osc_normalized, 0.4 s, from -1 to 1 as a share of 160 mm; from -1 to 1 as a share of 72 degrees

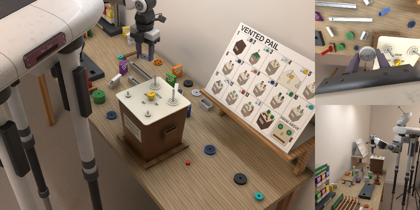R 528 -150 331, -1 0 -100, -13 -99 0, 48. Base. Camera -512 -776 1117, 67 36 -65, 49 -87 1

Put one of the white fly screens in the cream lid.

[-0.254, -0.388, 0.066, -0.003, -0.003, -0.028, 0.17, 0.000, 0.000, 0.000]
